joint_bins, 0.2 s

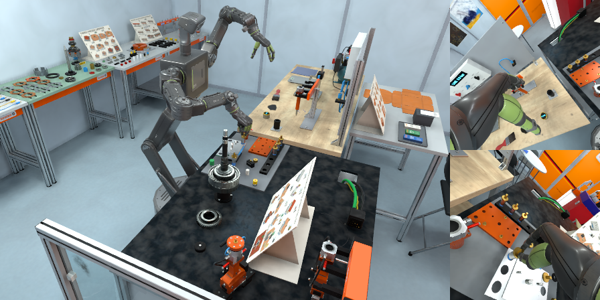R joints 85 51 -95 124 47 -73 77, 458 -160 977, -1 0 -100, 100 7 -1, 0, tips 15 36 124, 16 56 125, 7 45 62, -10 43 56, -22 41 51. L joints -8 136 41 115 114 -66 52, 408 215 1281, 0 0 -100, -100 0 0, 96, tips 15 12 123, 21 -106 124, 4 -106 125, -13 -107 122, -28 -104 102. Torso joints 467. Base. Camera 938 -1598 1834, -32 78 -54, 92 40 3

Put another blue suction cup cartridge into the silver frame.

119 128 124 127 116 132 132 0 128 128 128 128 128 128 128 128 128 128 128 128 128 128 128 128 128 128 128 128 128 128 255 128 128 128 128 128 128 128 128 128 128 128 128 128 128 128 128 128 128 128
